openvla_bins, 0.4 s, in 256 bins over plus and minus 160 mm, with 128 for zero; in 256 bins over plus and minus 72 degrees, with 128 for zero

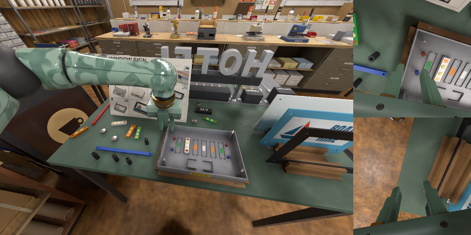R 500 153 279, 0 72 70, -36 -65 67, 40. L -38 38 460, 0 71 70, 100 6 -6, 30. Base. Head 0 44. Camera 447, 0 -72 -70

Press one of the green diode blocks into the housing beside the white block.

128 128 128 128 128 128 92 54 113 145 127 123 123 69 128 128 128 128 128
